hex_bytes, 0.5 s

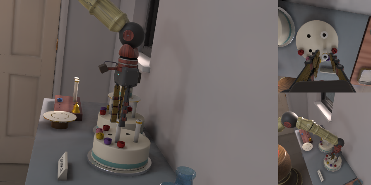R -14 338 1045, 0 100 -1, 40 -1 -92, 34. Base. Camera 509, 3 22 97, 99 -15 0

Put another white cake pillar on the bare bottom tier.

7FE68664C80280080EBE2800800800
